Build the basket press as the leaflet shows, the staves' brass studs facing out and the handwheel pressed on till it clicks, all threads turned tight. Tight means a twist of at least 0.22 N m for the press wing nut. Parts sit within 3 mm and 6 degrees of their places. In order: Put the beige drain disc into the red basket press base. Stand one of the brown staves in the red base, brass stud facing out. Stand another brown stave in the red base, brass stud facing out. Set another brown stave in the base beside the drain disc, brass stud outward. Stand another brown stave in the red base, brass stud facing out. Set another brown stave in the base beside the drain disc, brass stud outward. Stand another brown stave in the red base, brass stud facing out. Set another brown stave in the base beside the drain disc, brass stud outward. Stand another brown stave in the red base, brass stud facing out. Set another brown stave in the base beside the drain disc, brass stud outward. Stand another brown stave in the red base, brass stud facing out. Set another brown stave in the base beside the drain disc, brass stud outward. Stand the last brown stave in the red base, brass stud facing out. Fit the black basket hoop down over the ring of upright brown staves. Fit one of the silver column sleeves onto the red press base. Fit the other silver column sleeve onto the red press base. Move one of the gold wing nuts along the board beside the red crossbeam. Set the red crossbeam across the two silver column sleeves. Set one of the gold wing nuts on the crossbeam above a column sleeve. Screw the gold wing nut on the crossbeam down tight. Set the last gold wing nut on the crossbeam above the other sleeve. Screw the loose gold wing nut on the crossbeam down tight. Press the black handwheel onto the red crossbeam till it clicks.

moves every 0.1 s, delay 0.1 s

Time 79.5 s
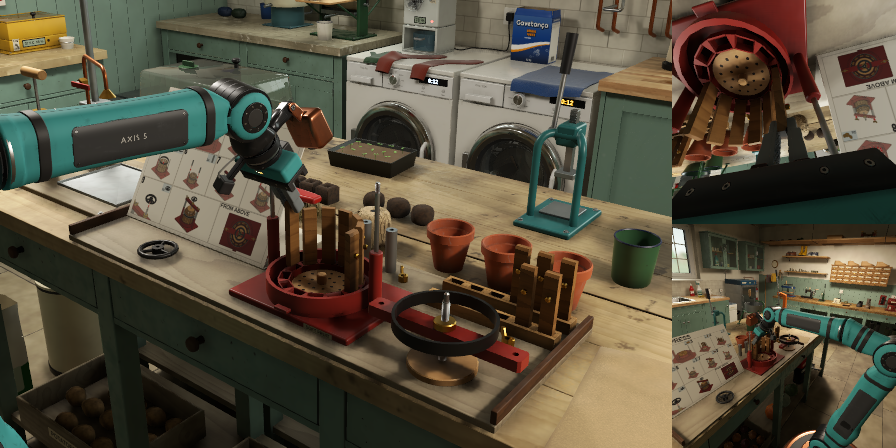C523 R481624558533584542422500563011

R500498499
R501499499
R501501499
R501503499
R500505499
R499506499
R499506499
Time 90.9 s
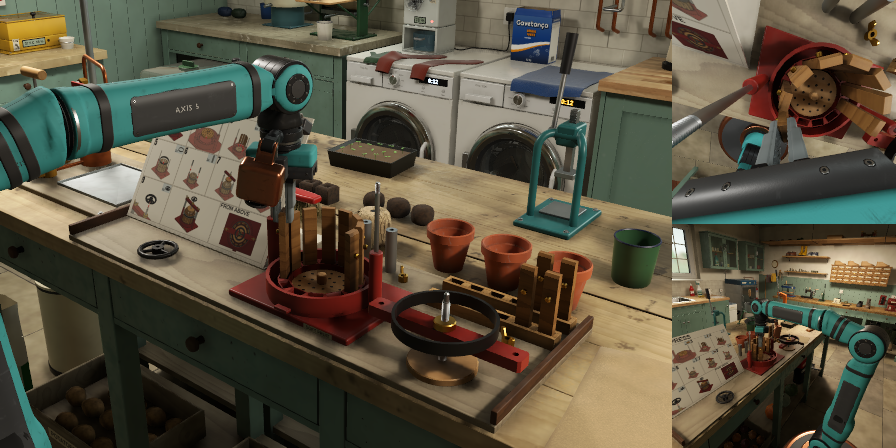C523 R476627549500600500599500485011

R500506499
R500506499501500500500
R500506499
R499505499
R499505500
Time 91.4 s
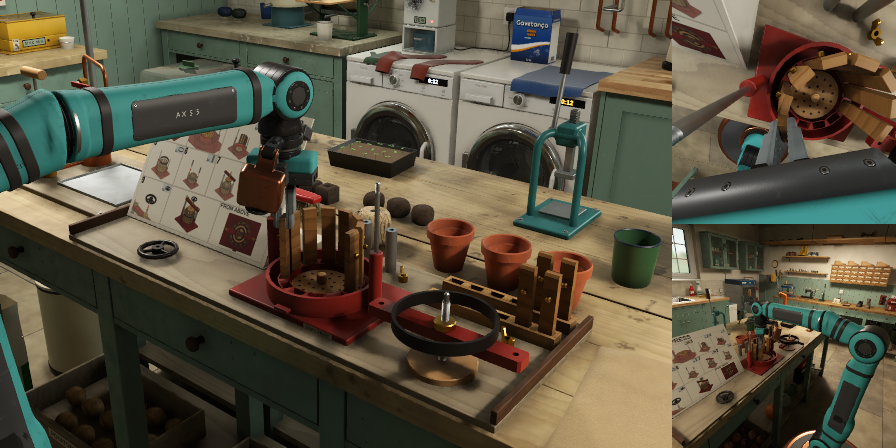C523 R476630549500600501599500485011

R499506500
hold
hold
R499499499
hold
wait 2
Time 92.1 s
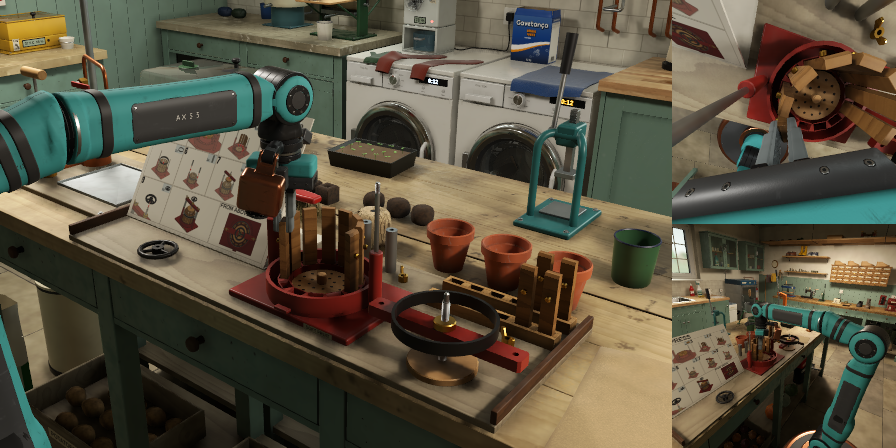C523 R476631549500600501599500485011

hold
hold
R500499500500500500511
hold
R500498500
R499488499
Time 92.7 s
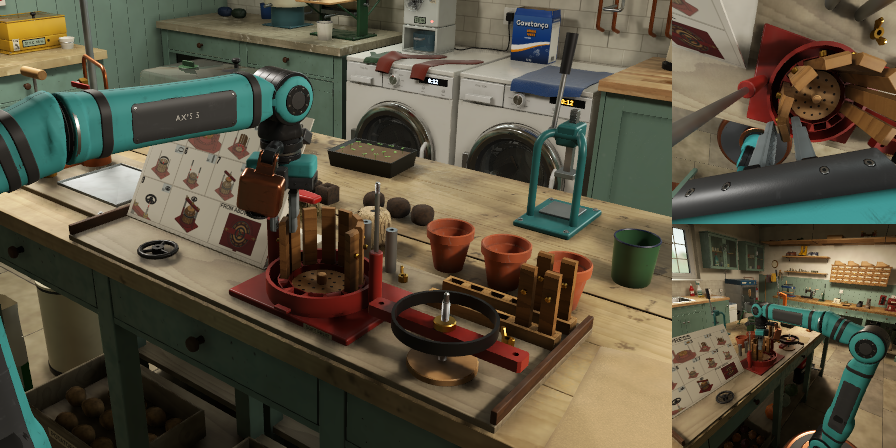C523 R476631549500600501599500485022

R500476499
R506464499500497500500
R517459500500494500500
R537465502500490500500
R558475502501486500512
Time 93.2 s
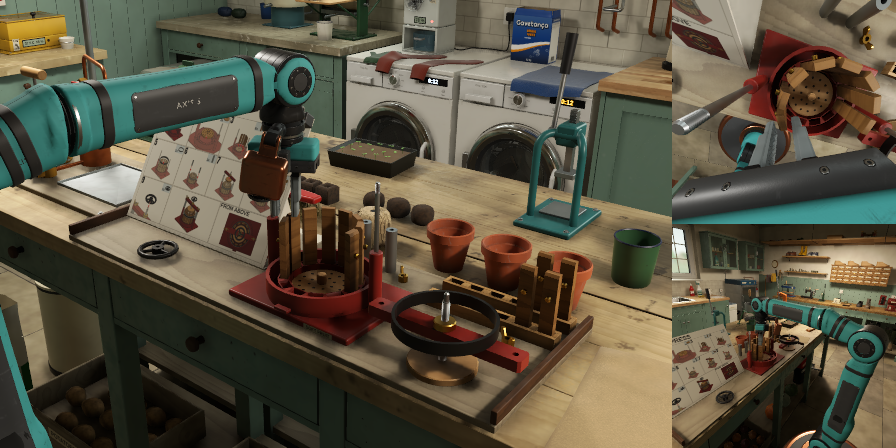C523 R478622549500600501599500487022

R574488499501482500500
R583495493501479500500
R585499486501476500500
R585500481502475499500
R585501477502473499500
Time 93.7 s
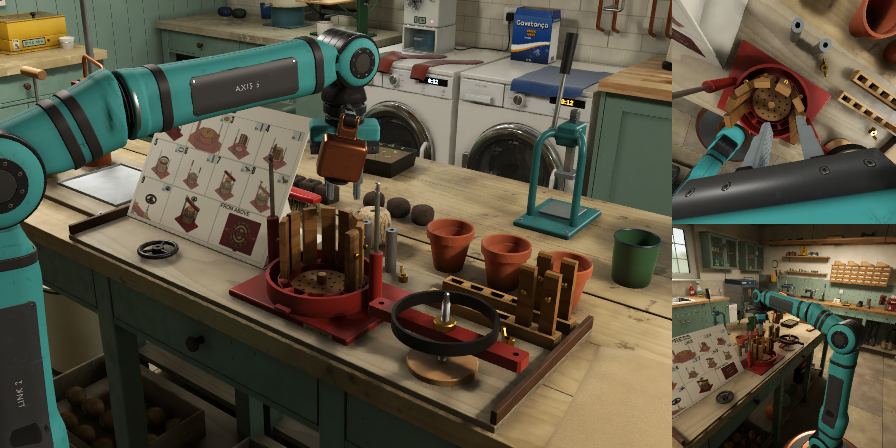C523 R505616548499600502599501511034

R584501474502473500500
R583501471501472500500
R582502468501472500500
R580502464501473500500
R578501461501474500500
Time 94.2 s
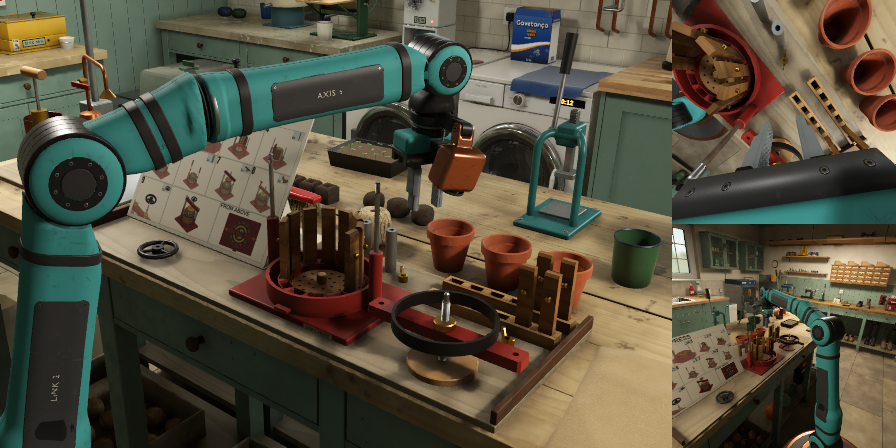C523 R538617539497600504588501547034

R575503455501476500500
R570506452501478500500
R557515455501482500500
R543525464501486500500
R525529477
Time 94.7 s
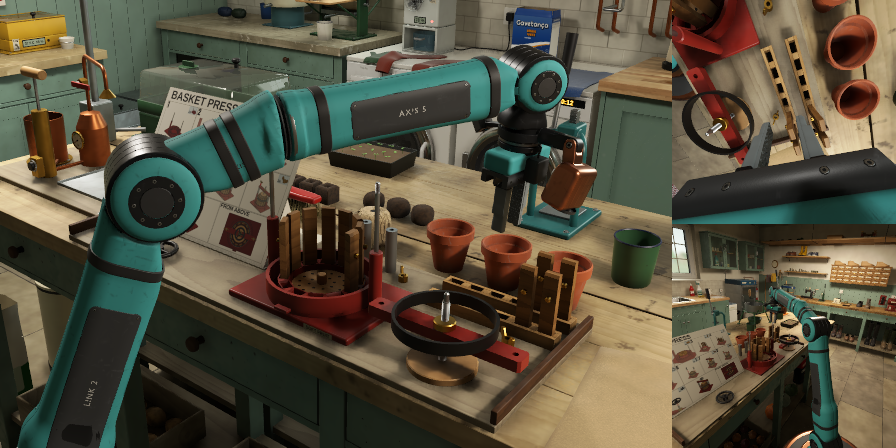C523 R570620520495600505567500574034

R512526488500495500500
R503517496
hold
hold
hold
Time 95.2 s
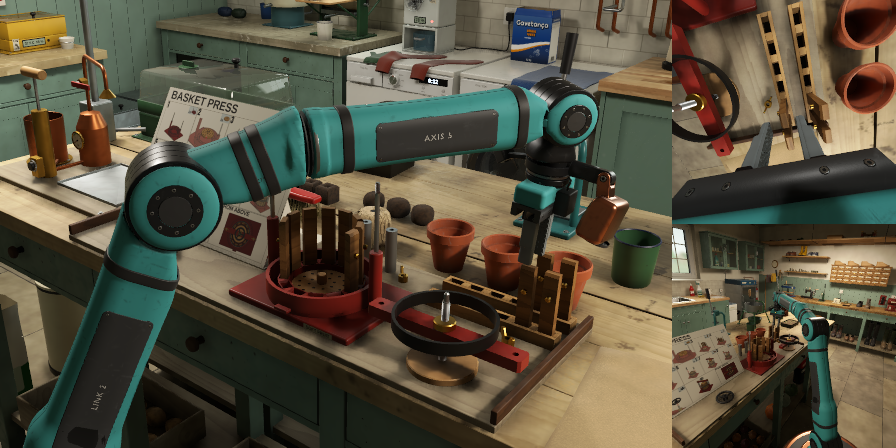C523 R574628516494600505562500578034

hold
hold
hold
hold
R498498502
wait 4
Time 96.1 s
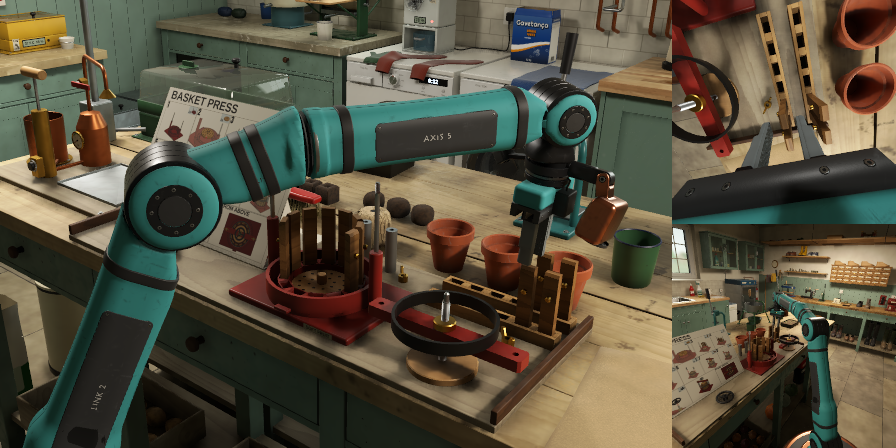C523 R574628516494600505562500578034

R498506500
R498513500
R498519500
R498519500
R498516500500501499500
R498512500500501499466
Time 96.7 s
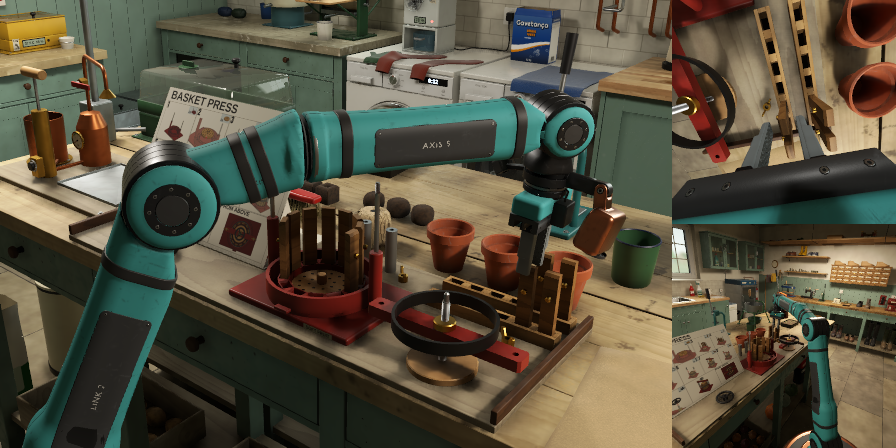C523 R574633516494600505562500578034

R498507500
hold
hold
R499498501
R499489501
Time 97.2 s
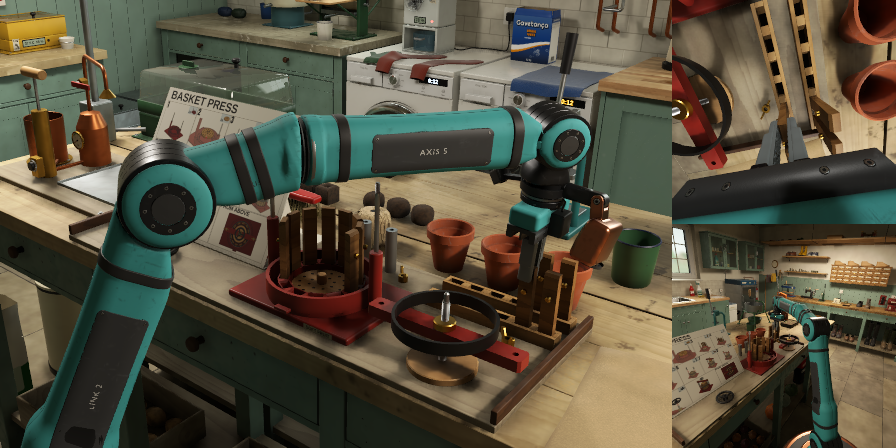C523 R574636516495600505563500578011

R499476501
R499456500
R498442499
R492437497500501500500
R483442493500502500500
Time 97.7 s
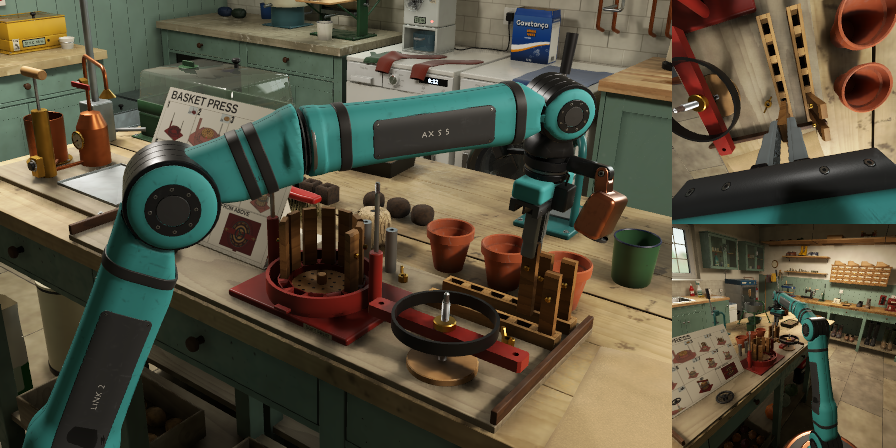C523 R574624516495600505563499577011

R465455485500504500500
R447469477500506500500
R430482474500508500500
R420491477500510500500
R414496486499511500500
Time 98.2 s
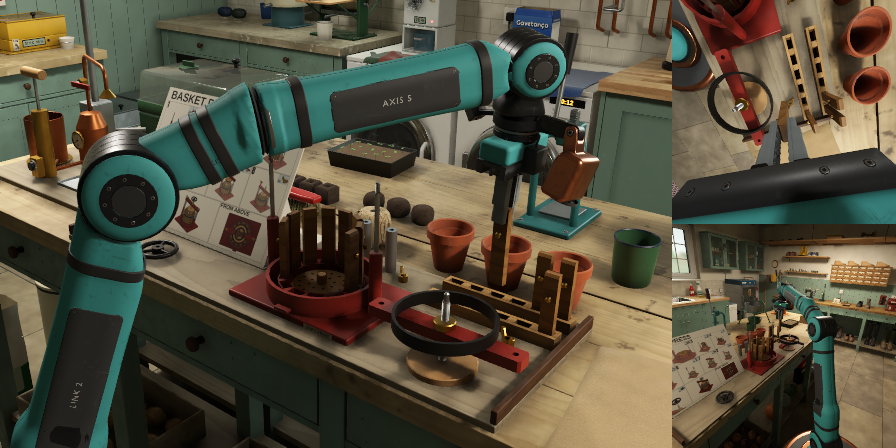C523 R557609509495600505569499573011

R412499496499512501500
R412499506499513500500
R412499513500513501500
R413498520500513500500
R415498525500513500500
